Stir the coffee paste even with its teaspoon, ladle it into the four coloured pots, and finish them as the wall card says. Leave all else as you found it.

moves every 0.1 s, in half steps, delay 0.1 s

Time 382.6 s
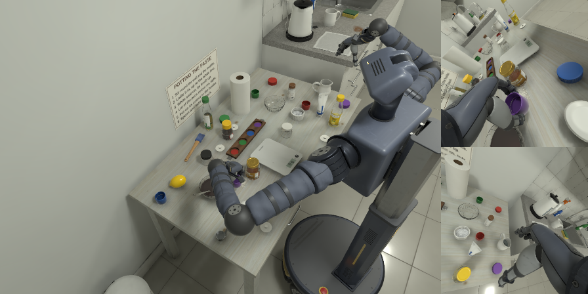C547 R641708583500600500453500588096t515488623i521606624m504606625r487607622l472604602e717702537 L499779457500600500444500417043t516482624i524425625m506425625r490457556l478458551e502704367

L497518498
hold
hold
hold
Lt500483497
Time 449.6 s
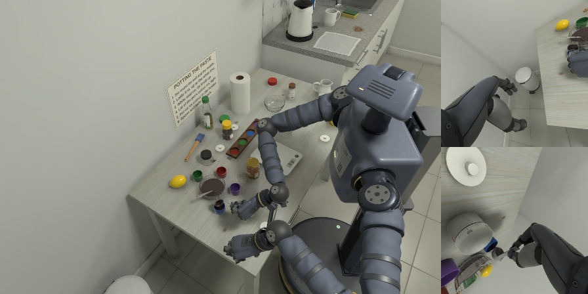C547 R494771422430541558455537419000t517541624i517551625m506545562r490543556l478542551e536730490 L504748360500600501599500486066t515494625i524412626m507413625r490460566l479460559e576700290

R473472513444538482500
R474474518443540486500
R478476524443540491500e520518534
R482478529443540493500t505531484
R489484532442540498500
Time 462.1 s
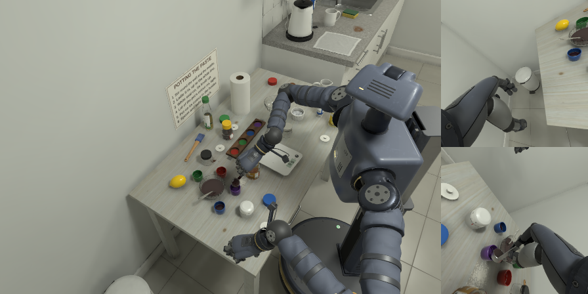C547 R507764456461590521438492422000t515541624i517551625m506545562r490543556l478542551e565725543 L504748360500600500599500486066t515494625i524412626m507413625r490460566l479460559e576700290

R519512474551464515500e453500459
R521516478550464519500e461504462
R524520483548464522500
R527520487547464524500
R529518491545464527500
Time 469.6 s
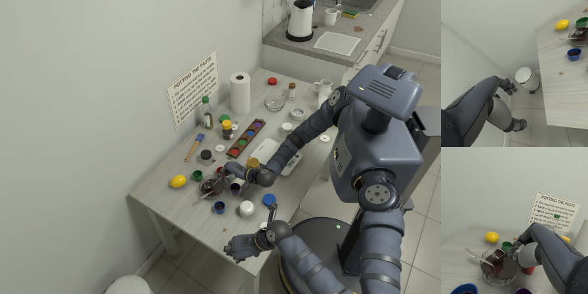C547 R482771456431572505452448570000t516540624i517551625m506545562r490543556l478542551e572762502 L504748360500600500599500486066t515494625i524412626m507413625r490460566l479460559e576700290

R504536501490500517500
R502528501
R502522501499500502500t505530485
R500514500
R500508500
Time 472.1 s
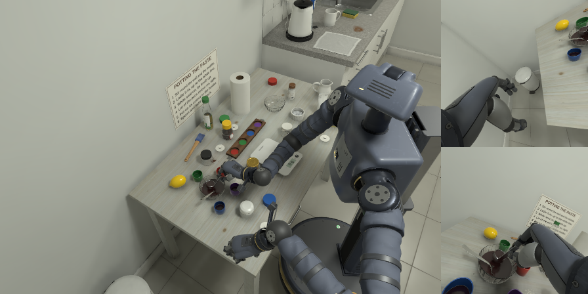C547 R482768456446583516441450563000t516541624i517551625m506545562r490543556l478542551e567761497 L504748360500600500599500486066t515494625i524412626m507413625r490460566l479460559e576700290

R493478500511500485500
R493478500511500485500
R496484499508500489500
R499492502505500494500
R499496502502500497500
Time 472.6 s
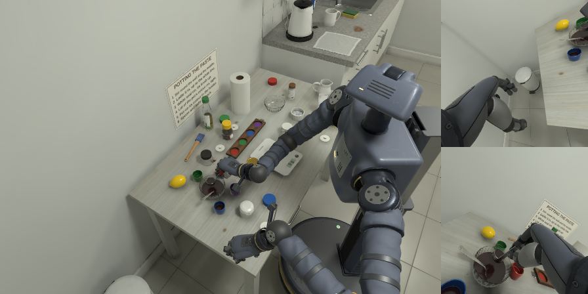C547 R480763456456587522435452559000t516541624i517551625m506545562r490543556l478542551e561758495 L504748360500600500599500486066t515494625i524412626m507413625r490460566l479460559e576700290

hold
hold
hold
hold
hold
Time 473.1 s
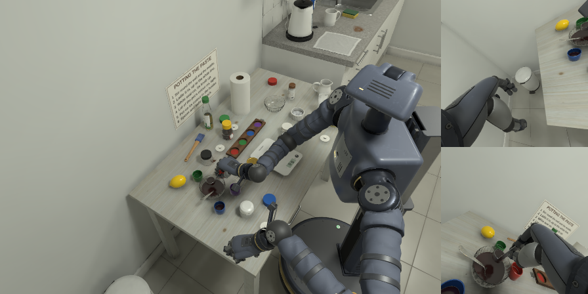C547 R480763456457587523435452559000t516541624i517551625m506545562r490543556l478542551e561757495 L504748360500600500599500486066t515494625i524412626m507413625r490460566l479460559e576700290

hold
hold
hold
hold
hold
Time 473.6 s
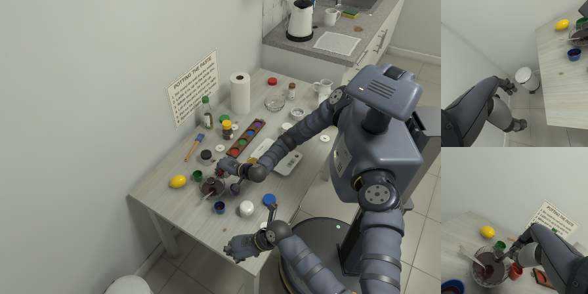C547 R480763456457587523435452559000t516541624i517551625m506545562r490543556l478542551e561757495 L504748360500600500599500486066t515494625i524412626m507413625r490460566l479460559e576700290

hold
hold
hold
hold
R505498506500498500500
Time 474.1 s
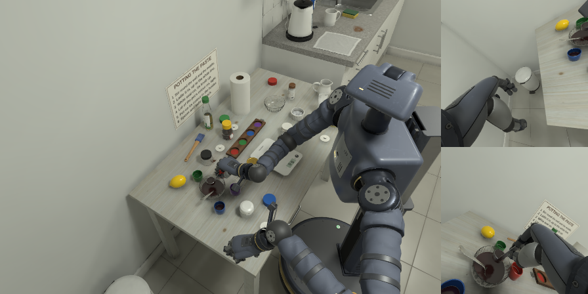C547 R480763456457587523435452559000t516541624i517551625m506545562r490543556l478542551e561757495 L504748360500600500599500486066t515494625i524412626m507413625r490460566l479460559e576700290

R509498514500494500500
R516500529500488503500
R523500544500484503500
R531500557500480503500e544494589
R534500562500476503500e553486600
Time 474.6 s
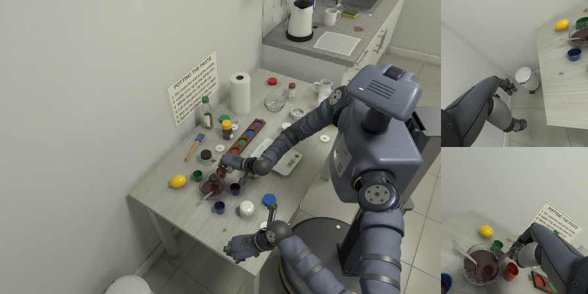C547 R484763463453586519430451552000t516541624i517551625m506545562r490543556l478542551e565758504 L504748360500600501599500486066t515494625i524412626m507413625r490460566l479460559e576700290

R536504563499476502500e561480603
R534506562499476502500e563472600
R531508559500476503500e563462597
R529512553503474500500e559452589
R517508542507472490500e536446573
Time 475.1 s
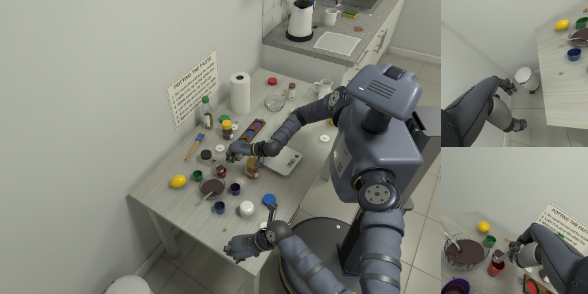C547 R493764479449586508421450535000t516541624i517551625m506545562r490543556l478542551e581752530 L504748360500600501599500486066t515494625i524412626m507413625r490460566l479460559e576700290

R503502527516472482500e507446555
R490494507526468474500
R480490493535464469500
R476488482541464468500
R476490478544464470500
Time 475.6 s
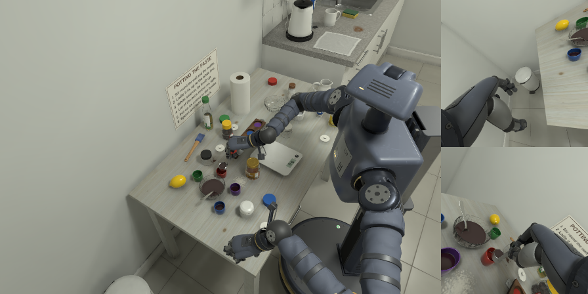C547 R492764482465593514406465500000t516541624i517551625m506545562r490543556l478542551e580739542 L504748360500600500599500486066t515494625i524412626m507413625r490460566l479460559e576699290

R481494472547462472500
R487500471548462475500
R491504469550464479500
R495508469552464483500
R502512470552462486500e450484467
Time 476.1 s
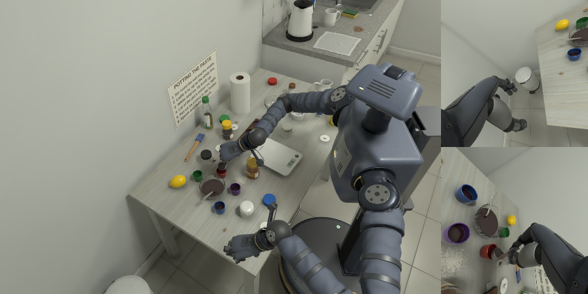C547 R489764476476586545409496460000t516541624i517551625m506545562r490543556l478542551e563733535 L504748360500600500599500486066t515494625i524412626m507413625r490460566l479460559e576699290

R507516470553462489500e458486470
R513518472554464494500e465492470
R516520474554464497500e471496472
R521520478553464501500e478496476
R523518482554464504500
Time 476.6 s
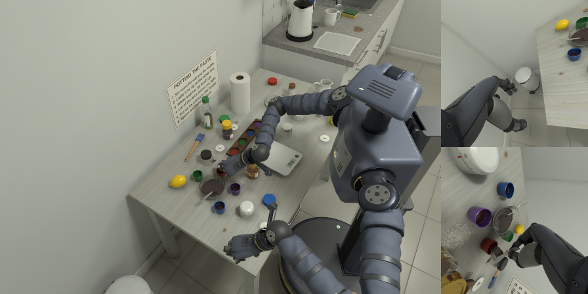C547 R491768470462558572427529438000t516541624i517551625m506545562r490543556l478542551e552731527 L504748360500600500599500486066t515494625i524412626m507413625r490460566l479460559e576700290

R523518485554466507500
R524520488555470510500
R521522488554476514500
R516524492553484516500
R510520493544492514500
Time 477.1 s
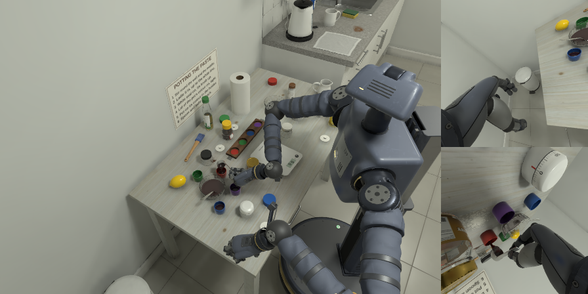C547 R496771466438515577440555441000t516541624i517551625m506545562r490543556l478542551e548732520 L504748360500600500599500486066t515494625i524412626m507413625r490460566l479460559e576700290

R506514492532496511500
R504508495520498507500
R501504498
hold
hold
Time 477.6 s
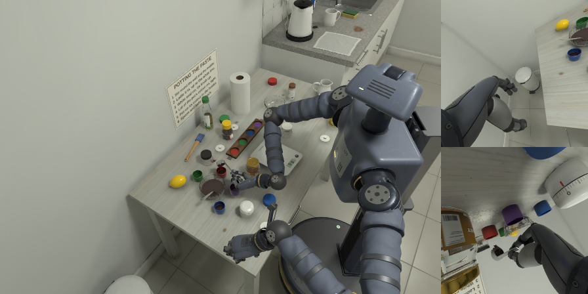C547 R496773465436494576438562452000t516541624i517551625m506545562r490543556l478542551e546735513 L504748360500600500599500486066t515494625i524412626m507413625r490460566l479460559e576700290

hold
hold
hold
hold
hold
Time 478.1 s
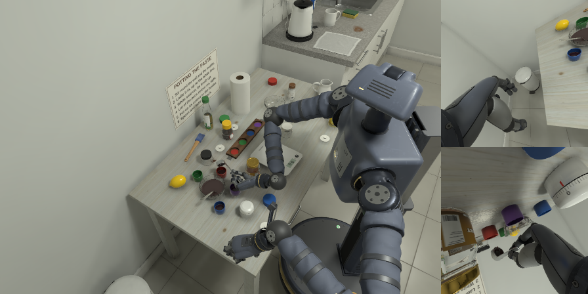C547 R496773465436495576438562452000t516541624i517551625m506545562r490543556l478542551e546735513 L504748360500600500599500486066t515494625i524412626m507413625r490460566l479460559e576700290

hold
hold
hold
hold
hold
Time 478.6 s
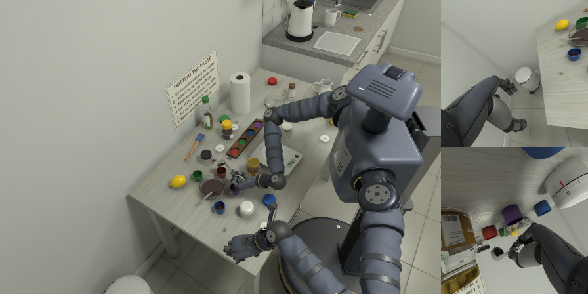C547 R496773465436495576438562452000t516541624i517551625m506545562r490543556l478542551e546735513 L504748360500600500599500486066t515494625i524412626m507413625r490460566l479460559e576700290

hold
hold
R499496502494500498500
R499492504485502494500
R495486506471504489500e505484528
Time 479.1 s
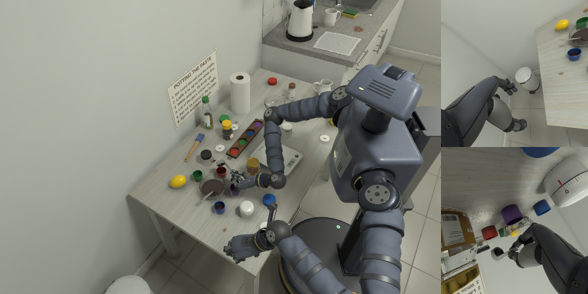C547 R496773465436498577438561450000t516541624i517551625m506545562r490543556l478542551e546734514 L504748360500600501599500486066t515494625i524412626m507413625r490460566l479460559e576700290

R491480509458508487500e509480536
R485476511446516486500
R479476512442524485500
R475476514439532488500
R474478516439536493500
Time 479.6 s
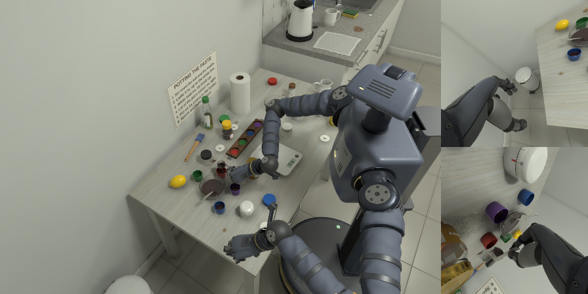C547 R493769468449539576436542436000t516541624i517551625m506545562r490543556l478542551e549731523 L504748360500600500599500486066t515494625i524412626m507413625r490460566l479460559e576699290

R478478521441538497500
R481478526443540501500e523500529
R485478528442540505500t507530485e530500534
R489480532441540509500
R497482535443540513500
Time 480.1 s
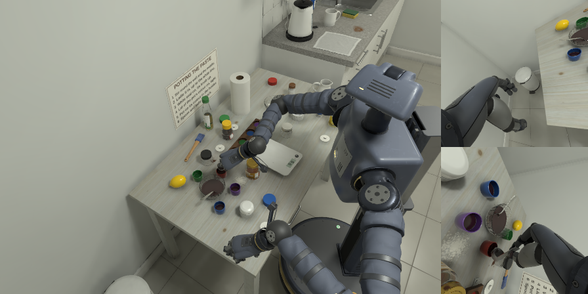C547 R489765473474578557415509448000t516540624i517551625m506545562r490543556l478542551e555731530 L504748360500600501599500486066t515494625i524412626m507413625r490460566l479460559e576699290

R504488535446540517500
R510494534446540523500
R514498532448540527500
R517500527454536526500
R516504522462530525500
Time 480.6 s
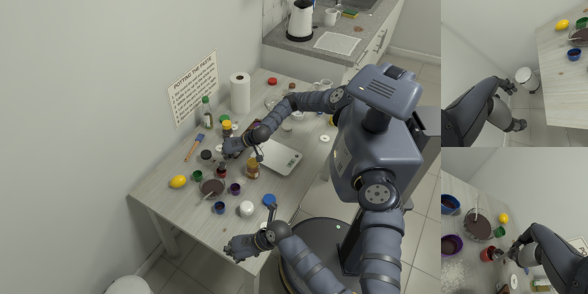C547 R491763481471593523404474487000t516540624i517551625m506545562r490543556l478542551e571736539 L504748360500600501599500486066t515494625i524412626m507413625r490460566l479460559e576699290

R512504514473522520500
R510502507483514513500e523506506
hold
R502502501499502502500
R500500500
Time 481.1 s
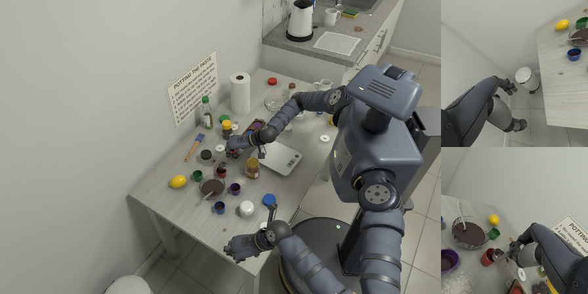C547 R493764483462592511408461506000t516540624i517551625m506545562r490543556l478542551e581738543 L504748360500600500599500486066t515494625i524412626m507413625r490460566l479460559e576700290

R500500500
hold
hold
hold
hold
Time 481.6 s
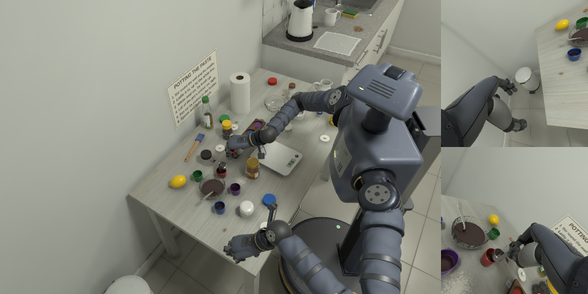C547 R493764483462592511408461506000t516540624i517551625m506545562r490543556l478542551e581738543 L504748360500600500599500486066t515494625i524412626m507413625r490460566l479460559e576700290

hold
hold
hold
R497498493495504504500
R493496483490510510500
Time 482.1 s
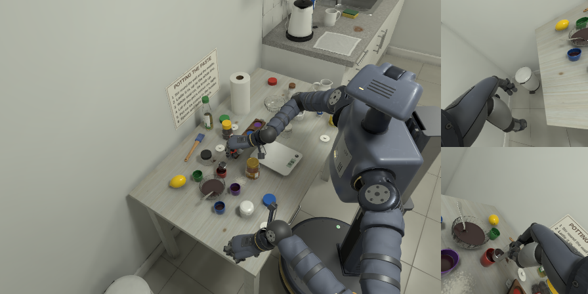C547 R493764483462592511408461506000t516540624i517551625m506545562r490543556l478542551e581738543 L504748360500600500599500486066t515494625i524412626m507413625r490460566l479460559e576700290

R486498465487522515500
R477498446486534517500
R467498427488548516500
R463498414492556514500e423564343
R466502414492554511500e429542345
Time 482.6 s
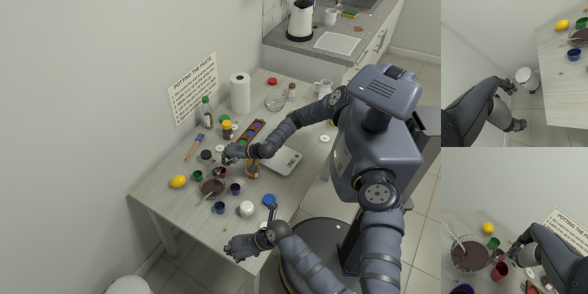C547 R486763470453587513421452537000t516540624i517551625m506545562r490543556l478542551e574752525 L504748360500600500599500486066t515494625i524412626m507413625r490460566l479460559e576700290

R472508426488548513500e453524367
R486520451479534522500
R499532474473522535500
R509542494471510541500
R512544501472502542500
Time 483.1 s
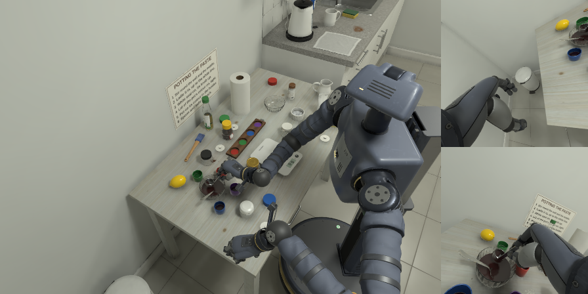C547 R482768456441579515449449569000t516540624i517551625m506545562r490543556l478542551e566760497 L504748360500600500599500486066t515494625i524412626m507413625r490460566l479460559e576700290

R510544503478500534500
R507540500486500522500e525510513
R503532500493500513500
R499524502
R500516503
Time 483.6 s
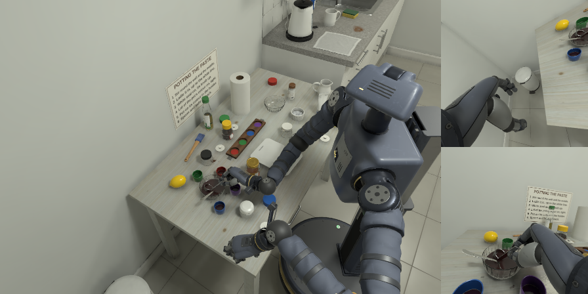C547 R483778456425565506461448576000t516540624i517551625m506545562r490543556l478542551e576765500 L504748360500600500599500486066t515494625i524412626m507413625r490460566l479460559e576700290

R502508501
R500504500
hold
Rt505530485
R500500500
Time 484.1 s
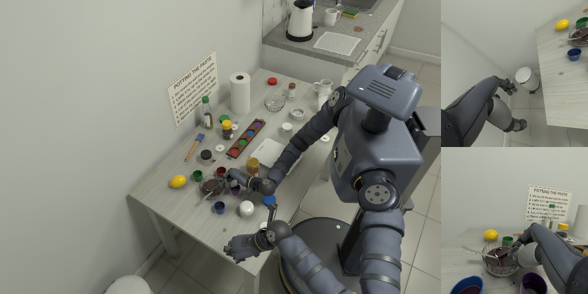C547 R483779456425566506461448576000t516540624i517551625m506545562r490543556l478542551e576765500 L504748360500600500599500486066t515494625i524412626m507413625r490460566l479460559e576700290

hold
hold
R500498500504500495500
R498494499508500489500
R497490498512500479500
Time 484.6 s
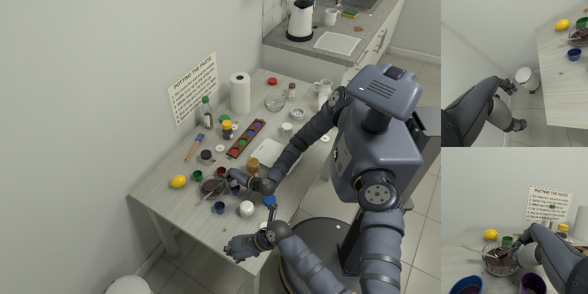C547 R483779456426567507459448575000t516541624i517551625m506545562r490543556l478542551e576765499 L504748360500600500599500486066t515494625i524412626m507413625r490460566l479460559e576700290

R495486496518500471500
R492484494523500465500
R491484496524500463500e459482478
R492484497520500472500e463482483
R494482498513500482500
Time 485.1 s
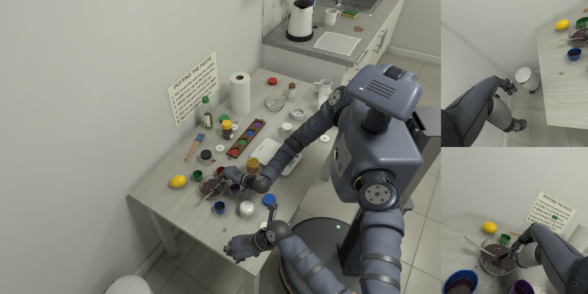C547 R482776456447583520445449566000t516540624i517551625m506545562r490543556l478542551e569762495 L504748360500600500599500486066t515494625i524412626m507413625r490460566l479460559e576700290

R496480502507500490500
R496478505
R498478503
R499480502
R500480500
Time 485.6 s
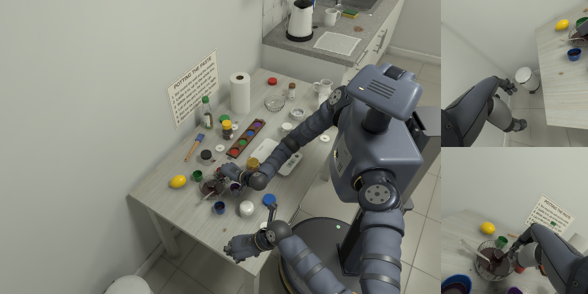C547 R481771456453585524442449563000t516540624i517551625m506545562r490543556l478542551e564760494 L504748360500600500599500486066t515494625i524412626m507413625r490460566l479460559e576700290

R500480500501500498500
R500478500502500497500
R498476499504500495500
R496476499505500494500
R497480498506500492500
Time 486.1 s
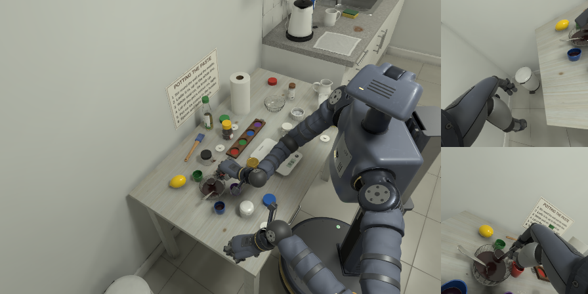C547 R481766456455585526440450562000t516540624i517551625m506545562r490543556l478542551e562759493 L504748360500600500599500486066t515494625i524412626m507413625r490460566l479460559e576700290

R498486499505500494500
R500490500502500497500
hold
R500498500
hold
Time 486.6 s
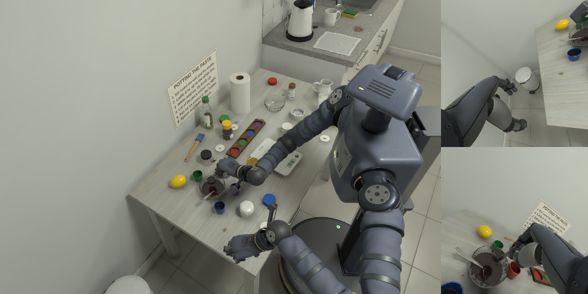C547 R480763456458586528438450561000t516540624i517551625m506545562r490543556l478542551e560757492 L504748360500600500599500486066t515494625i524412626m507413625r490460566l479460559e576700290

hold
hold
hold
hold
hold
